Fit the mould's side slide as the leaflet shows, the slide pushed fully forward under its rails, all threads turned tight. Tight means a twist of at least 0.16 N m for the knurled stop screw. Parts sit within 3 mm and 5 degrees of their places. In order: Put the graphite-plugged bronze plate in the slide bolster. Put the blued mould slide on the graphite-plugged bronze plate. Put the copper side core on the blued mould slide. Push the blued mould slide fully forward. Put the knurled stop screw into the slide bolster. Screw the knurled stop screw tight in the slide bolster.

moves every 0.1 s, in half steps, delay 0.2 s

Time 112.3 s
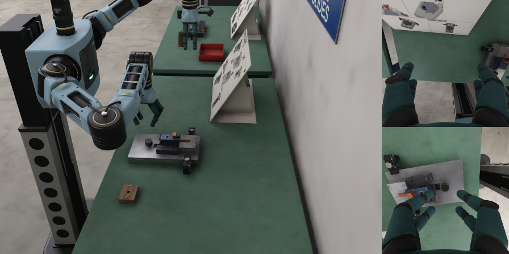C534 R456677529500600500403500523041t518472631i519528631m481528631r481472631e440637456 L496635611500600500498500400112t519566631i519434631m481434631r481566631e443600663

done
